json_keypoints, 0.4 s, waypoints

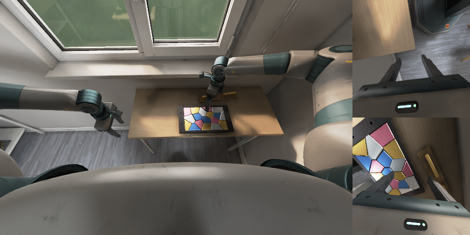R 552 -237 76, -6 -9 -99, 83 -56 0, 118. L 380 310 89, 0 0 -100, -100 4 0, 72. Base. Camera 120 -1 700, 47 -1 -88, -2 -100 0
{"right": {"points": [559.9, -226.8, 195.7, 495.3, -198.7, 76.5, 609.4, -275.9, 76.2]}, "left": {"points": [379.9, 309.9, 208.8, 334.1, 311.8, 88.8, 425.9, 308.1, 88.9]}, "base": [0.0, 0.0, 0.000]}

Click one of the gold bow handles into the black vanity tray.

{"right": {"points": [576.4, -220.6, 195.2, 513.4, -255.2, 77.0, 647.5, -223.5, 76.5]}, "left": {"points": [380.0, 309.7, 208.9, 334.2, 311.7, 88.8, 426.0, 308.1, 88.9]}, "base": [0.0, 0.1, 0.000]}
